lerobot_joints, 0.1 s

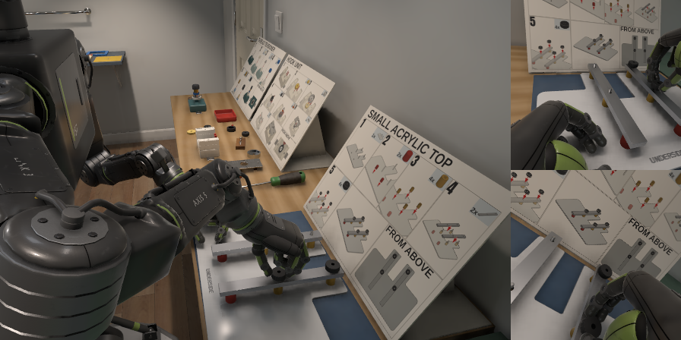R joints 81 68 -103 127 36 -64 81, 431 -258 63, 0 1 -100, 100 -9 0, 19, tips 16 31 124, 24 64 125, 6 66 125, -10 43 56, -22 42 51. L joints 0 13 -47 125 1 -59 68, 327 -89 28, 0 -71 -70, -100 1 -1, 20, tips 15 -29 124, 24 -64 125, 6 -65 125, -10 -40 67, -21 -39 60. Torso joints 403. Base. Camera 271 -755 544, 21 86 -47, 97 -23 0
{"right_j1.pos": 81.3, "right_j2.pos": 67.7, "right_j3.pos": -103.0, "right_j4.pos": 127.3, "right_j5.pos": 36.4, "right_j6.pos": -64.2, "right_j7.pos": 80.7, "right_grip.pos": 20, "right_thumb_x.pos": 15.7, "right_thumb_y.pos": 30.8, "right_thumb_z.pos": 123.9, "right_index_x.pos": 23.8, "right_index_y.pos": 63.6, "right_index_z.pos": 125.2, "right_middle_x.pos": 6.4, "right_middle_y.pos": 66.2, "right_middle_z.pos": 124.8, "right_ring_x.pos": -9.7, "right_ring_y.pos": 43.0, "right_ring_z.pos": 55.8, "right_little_x.pos": -21.8, "right_little_y.pos": 41.9, "right_little_z.pos": 51.1, "left_j1.pos": -0.3, "left_j2.pos": 12.7, "left_j3.pos": -47.3, "left_j4.pos": 124.9, "left_j5.pos": 1.1, "left_j6.pos": -59.3, "left_j7.pos": 67.7, "left_grip.pos": 21, "left_thumb_x.pos": 15.3, "left_thumb_y.pos": -29.2, "left_thumb_z.pos": 124.2, "left_index_x.pos": 23.7, "left_index_y.pos": -64.2, "left_index_z.pos": 125.4, "left_middle_x.pos": 5.8, "left_middle_y.pos": -64.6, "left_middle_z.pos": 125.5, "left_ring_x.pos": -9.7, "left_ring_y.pos": -40.0, "left_ring_z.pos": 66.5, "left_little_x.pos": -20.7, "left_little_y.pos": -38.9, "left_little_z.pos": 59.7, "t1.pos": 403.4, "forward.pos": 0.0, "left.pos": 0.0, "turn_left.pos": 0.0}

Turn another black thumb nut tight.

{"right_j1.pos": 78.6, "right_j2.pos": 58.8, "right_j3.pos": -99.8, "right_j4.pos": 125.9, "right_j5.pos": 37.3, "right_j6.pos": -86.2, "right_j7.pos": 106.3, "right_grip.pos": 4, "right_thumb_x.pos": 15.4, "right_thumb_y.pos": 49.1, "right_thumb_z.pos": 117.8, "right_index_x.pos": 21.8, "right_index_y.pos": 53.6, "right_index_z.pos": 122.2, "right_middle_x.pos": 6.2, "right_middle_y.pos": 54.5, "right_middle_z.pos": 120.8, "right_ring_x.pos": -9.8, "right_ring_y.pos": 43.3, "right_ring_z.pos": 55.7, "right_little_x.pos": -21.1, "right_little_y.pos": 41.9, "right_little_z.pos": 50.8, "left_j1.pos": -0.6, "left_j2.pos": 12.9, "left_j3.pos": -47.4, "left_j4.pos": 123.6, "left_j5.pos": 1.3, "left_j6.pos": -58.8, "left_j7.pos": 67.7, "left_grip.pos": 23, "left_thumb_x.pos": 15.2, "left_thumb_y.pos": -29.1, "left_thumb_z.pos": 123.8, "left_index_x.pos": 23.8, "left_index_y.pos": -63.8, "left_index_z.pos": 125.1, "left_middle_x.pos": 5.8, "left_middle_y.pos": -68.6, "left_middle_z.pos": 127.5, "left_ring_x.pos": -9.9, "left_ring_y.pos": -40.1, "left_ring_z.pos": 65.9, "left_little_x.pos": -21.2, "left_little_y.pos": -39.0, "left_little_z.pos": 59.8, "t1.pos": 406.2, "forward.pos": -0.1, "left.pos": -0.1, "turn_left.pos": 0.0}
